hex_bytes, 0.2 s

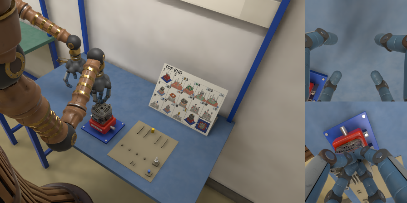R -209 921 939, 0 100 1, 98 0 -21, 3, tips 0 -11 177, 16 -7 181, -4 12 179, -8 0 173. L -374 993 1160, 0 100 0, -63 0 78, 101, tips 0 60 179, 61 0 179, 0 -60 179, -60 0 179. Base. Camera 1108, 6 69 72, 100 -9 0

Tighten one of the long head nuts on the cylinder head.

7FA8028027EC80680FFFF8007988418FF7978BF7CC8DC89A7958068428008008008008008007BE800800800800800800800800800800800800800800800
